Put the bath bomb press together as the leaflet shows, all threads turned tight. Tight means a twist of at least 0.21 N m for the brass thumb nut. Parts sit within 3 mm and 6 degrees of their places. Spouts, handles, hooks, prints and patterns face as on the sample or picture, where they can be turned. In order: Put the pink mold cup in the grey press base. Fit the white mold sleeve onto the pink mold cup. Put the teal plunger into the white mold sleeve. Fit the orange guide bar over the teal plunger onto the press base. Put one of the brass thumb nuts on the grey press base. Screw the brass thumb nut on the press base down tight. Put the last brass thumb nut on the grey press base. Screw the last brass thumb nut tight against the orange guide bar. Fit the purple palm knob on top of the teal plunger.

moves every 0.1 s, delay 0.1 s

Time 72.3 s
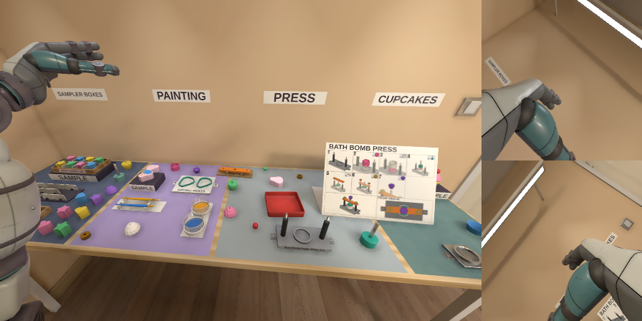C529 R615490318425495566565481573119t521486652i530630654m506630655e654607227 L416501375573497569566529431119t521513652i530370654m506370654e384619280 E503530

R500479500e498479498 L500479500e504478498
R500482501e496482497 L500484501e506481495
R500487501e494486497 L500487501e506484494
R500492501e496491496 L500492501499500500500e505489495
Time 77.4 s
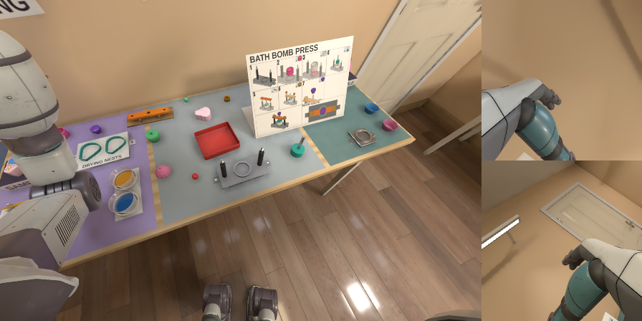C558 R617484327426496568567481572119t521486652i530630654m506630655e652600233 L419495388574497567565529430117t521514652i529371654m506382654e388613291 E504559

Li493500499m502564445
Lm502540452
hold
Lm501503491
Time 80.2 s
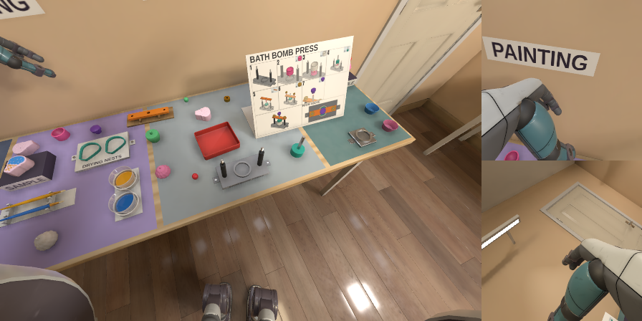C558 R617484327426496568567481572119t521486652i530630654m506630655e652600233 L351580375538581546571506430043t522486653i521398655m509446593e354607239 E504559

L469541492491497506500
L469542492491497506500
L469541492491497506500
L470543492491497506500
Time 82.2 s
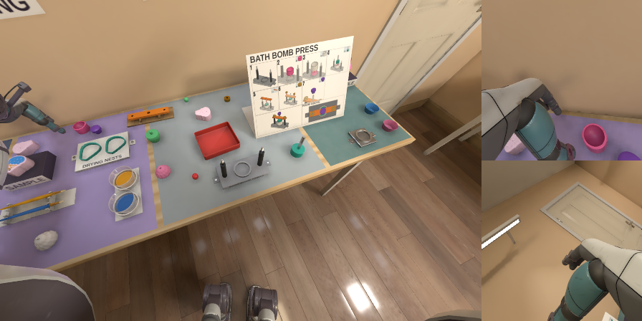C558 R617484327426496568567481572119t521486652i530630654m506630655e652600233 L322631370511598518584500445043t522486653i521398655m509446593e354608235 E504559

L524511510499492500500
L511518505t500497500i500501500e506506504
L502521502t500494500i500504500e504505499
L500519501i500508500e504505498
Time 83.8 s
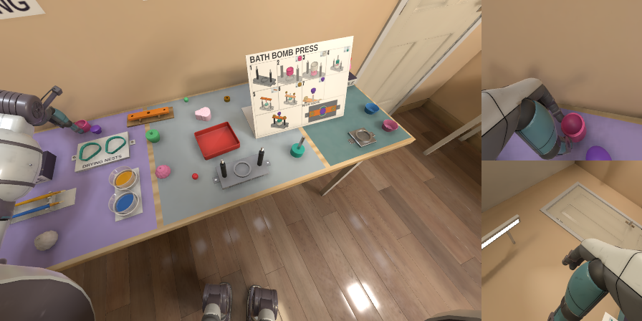C558 R617484327426496568567481572119t521486652i530630654m506630655e652600233 L328640373510598518587500451019t522472653i524420654m509446592e358612238 E504559

L500492500t500493499i500507499
L500485500m500500496
L500482500m500500496
L500484500t499502501i499496501m500499505
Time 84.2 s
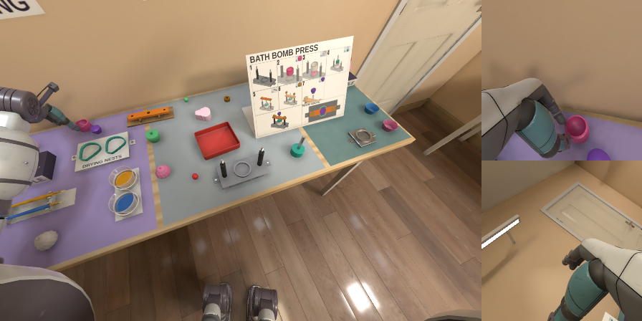C558 R617484327426496568567481572119t521486652i530630654m506630655e652600233 L328635373510598518587500451009t522465652i524426653m509446587e357611238 E504559

L500490500t500499501i500498502
Lt500497501i500500502
Lt500494500i500504500
Lt500494500i501507500
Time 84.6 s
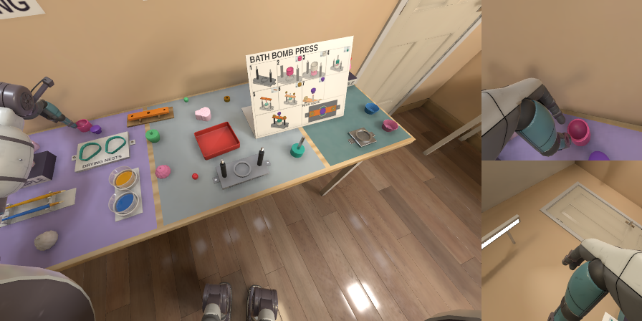C558 R617484327426496568567481572119t521486652i530630654m506630655e652600233 L328632373510598518587500451007t522463653i524425655m509446593e357610239 E504559

Lt500494500i501507500
Lt500495500i501506500
Lt500495500i501506500
Lt500495500
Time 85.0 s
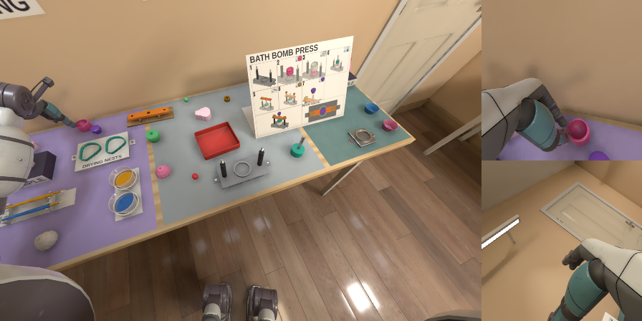C558 R617484327426496568567481572119t521486652i530630654m506630655e652600233 L328632373510598518587500451000t522457653i525432655m509446593e356610239 E504559

L501499499500501500500t500499500i499495500
L504495497500507502500t500505500i498488500
L507492496500514504500t500509500i498484501
L508493495499517505500t500511500i499488500
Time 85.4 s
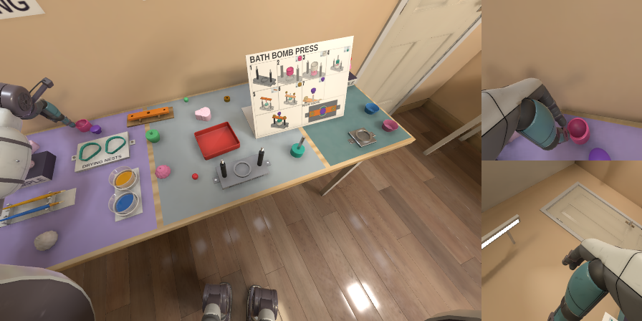C558 R617484327426496568567481572119t521486652i530630654m506630655e652600233 L330631372509598517582502443004t522459653i524423656m509446593e355608236 E504559

L507496495499518504500t500511500i499490499
L505498496499518504500t500511500i499491499
L504499497499518505500t500512500i498489499
L504500498499518505500t500512500i499489500
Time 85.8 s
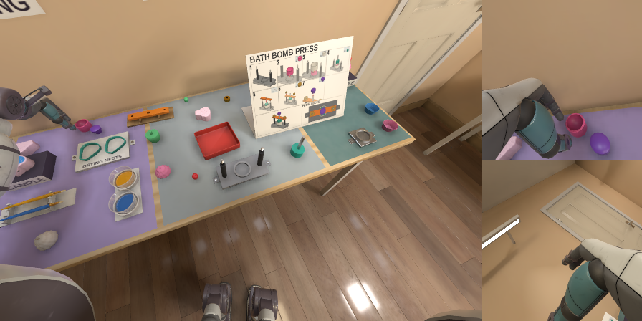C558 R617484327426496568567481572119t521486652i530630654m506630655e652600233 L332630370506599513564506424024t522472653i522411655m509446593e351604231 E504559

L504500499499518505500t500512500i499489500
L503499500500518505500t500509500i500491500
L503499500500518505500
L503499501499518504500i500498500
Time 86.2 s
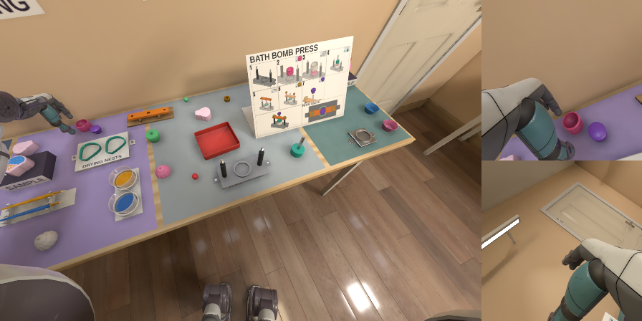C558 R617484327426496568567481572119t521486652i530630654m506630655e652600233 L333629370501599511541509409041t521484653i522399655m509446593e347598227 E504559

L503499501498517504500
L502499502499517505500
L503500502499518505500
L503499503499518505500
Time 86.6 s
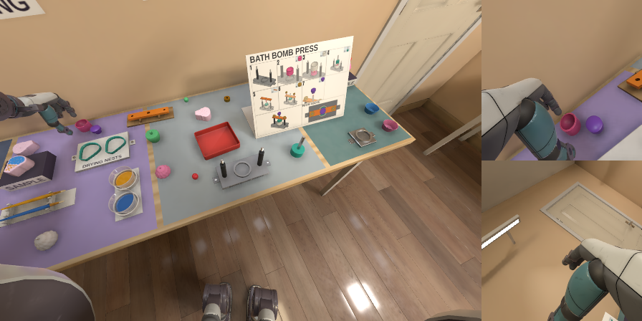C558 R617484327426496568567481572119t521486652i530630654m506630655e652600233 L334629371496600509516509402043t522485653i522399655m509446593e343592227 E504559

L502499504499518505500
L502499504499518505500
L502499505498518505500
L501500506498517505500
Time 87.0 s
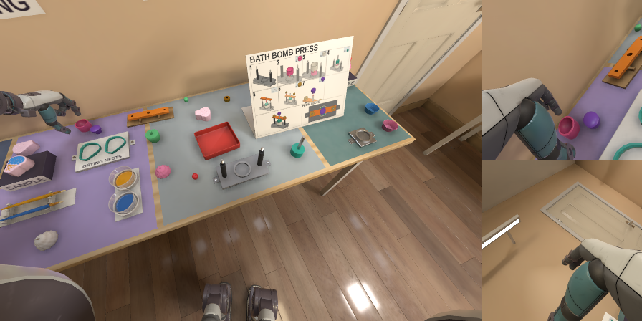C558 R617484327426496568567481572119t521486652i530630654m506630655e652600233 L335629372490599508489507401043t522485653i522399655m509446593e340585230 E504559

L501500507499517505500
L501501507499518505500
L501502508498518505500
L499502510498517505500
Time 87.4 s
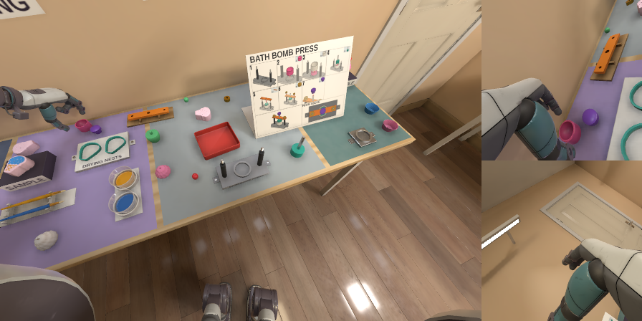C558 R617484327426496568567481572119t521486652i530630654m506630655e652600233 L335629376484598509464503407043t522485653i522399655m509446593e338580235 E504559

L499503510499514504500
L500502506500508502500
L501501502500503501500
hold
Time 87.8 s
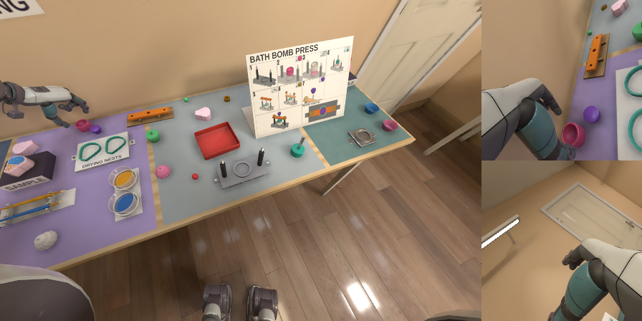C558 R617484327426496568567481572119t521486652i530630654m506630655e652600233 L335630378482598510452500413043t522485653i522399655m509446593e338580240 E504559

hold
L498506500
L497513500
L497518500
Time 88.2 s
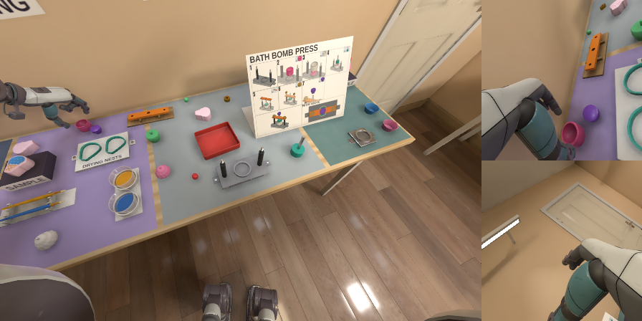C558 R617484327426496568567481572119t521486652i530630654m506630655e652600233 L334633378482598510452500412043t522485653i522399655m509446593e339581240 E504559

L497517501t500498500i500502500
L497516501t500494500i500505500
L497514500
L498509500i500505500
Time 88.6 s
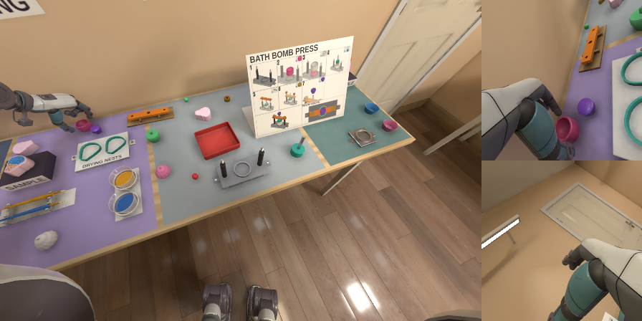C558 R617484327426496568567481572119t521486652i530630654m506630655e652600233 L333639378482598510452500412036t522481653i522403655m509446593e341584240 E504559

Lt500496500i500505500
hold
Li500503500m500500499
Lt500500499
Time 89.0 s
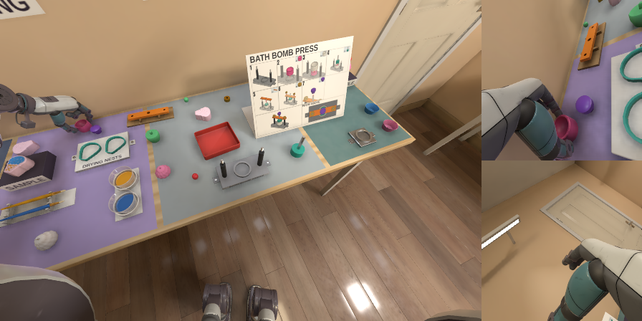C558 R617484327426496568567481572119t521486652i530630654m506630655e652600233 L333640378482598510452500412030t521477653i522407655m509446593e341585240 E504559

Lt500497500i501505500
Lt500496500i501506500
Lt500501500i500501500m500500501
Lt500495499i500505499m500500499
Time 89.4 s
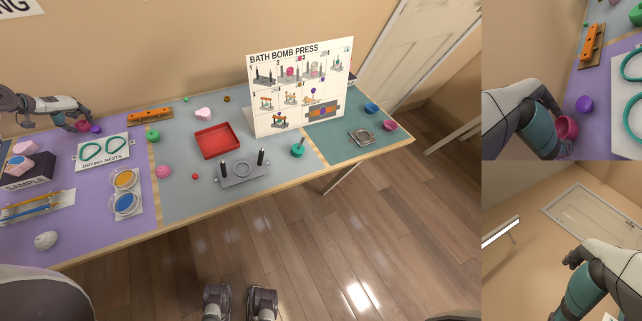C558 R617484327426496568567481572119t521486652i530630654m506630655e652600233 L333640378481598510452500412030t521478653i522409655m509446593e341585240 E504559

Lt501490498i501510498m500500496
Lt501485498i501514497
L500499500i502513497m500500496
L500492500t501485498i502514498m500500496
L500485500m500500496
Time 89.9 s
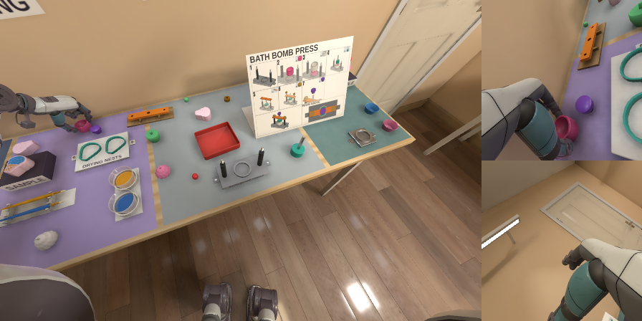C558 R617484327426496568567481572119t521486652i530630654m506630655e652600233 L333640378482598510452500412027t521476653i522411654m509446588e340584240 E504559

L500481500m500500496
L501483499i502514497m500500496
L500489500
Lm500500496
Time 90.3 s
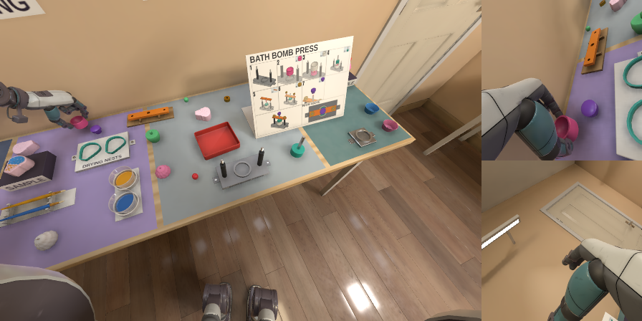C558 R617484327426496568567481572119t521486652i530630654m506630655e652600233 L333633378481598511452500412027t521475653i522411655m509445583e339581240 E504559

hold
hold
L510488494499503500500m500499499e495490495
L522476488499506500500e491482490
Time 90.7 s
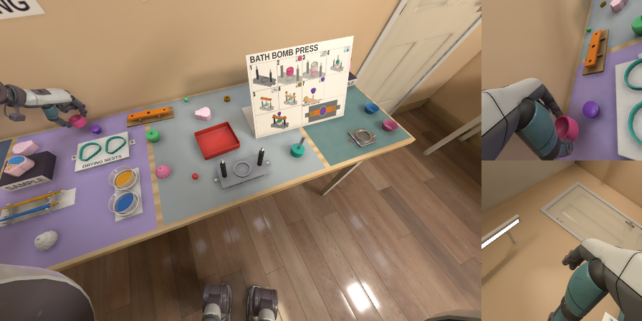C558 R617484327426496568567481572119t521486652i530630654m506630655e652600233 L333632378482598510451500413027t521476653i522411655m509445579e338580239 E504559

L534468483500510500500e491481487
L541470480499512500500e493486487
L546474479499513500500
L549480480498514500500
